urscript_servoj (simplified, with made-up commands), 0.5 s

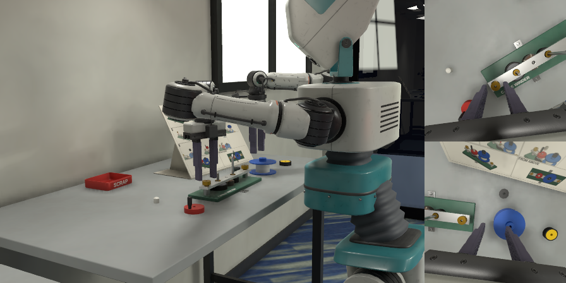R joints 107 44 -96 99 -77 94 50, 464 -212 99, 0 0 -100, 7 -100 0, 54. L joints 104 39 -94 106 -78 91 -131, 433 151 74, 0 0 -100, -31 -95 0, 44. Torso joints 289. Base. Camera -409 1271 394, 58 -80 -15, -81 -59 -2
right: servoj([1.8750, 0.7738, -1.6785, 1.7310, -1.3424, 1.6436, 0.8806])
right: rq_move(147)
left: servoj([1.8095, 0.6731, -1.6481, 1.8432, -1.3681, 1.5902, -2.2872])
left: rq_move(168)
set_torso([0.289])
set_base([0.000, 0.000, 0.0000])

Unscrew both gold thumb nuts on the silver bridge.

right: servoj([1.9033, 0.6871, -1.7104, 1.7271, -1.3070, 1.6050, 1.3211])
right: rq_move(167)
